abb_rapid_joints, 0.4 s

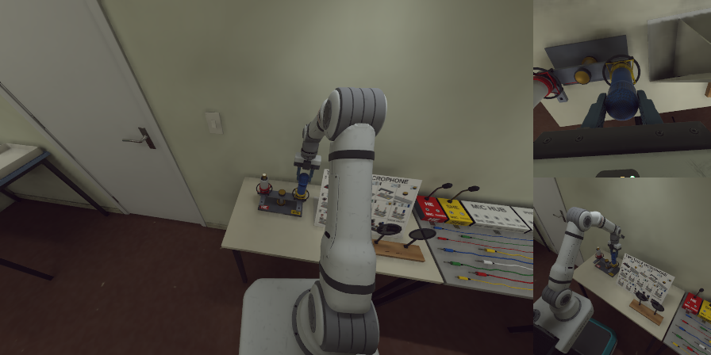R joints 3 39 95 2 56 10, 597 -22 226, -16 3 -99, -24 -97 1, 44. Torso joints 597. Base. Camera 5 150 849, 69 0 -72, 1 -100 0
MoveAbsJ [2.9,38.7,95.1,1.7,55.7,10.1], vmax, fine, tool0;
g_MoveTo 43.8;
Set_torso [596.8];
Set_base [0.0,0.0,0.0];

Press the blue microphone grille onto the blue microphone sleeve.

MoveAbsJ [2.7,38.4,96.7,1.3,53.6,10.5], vmax, fine, tool0;
g_MoveTo 34.5;
Set_base [0.1,0.0,0.0];
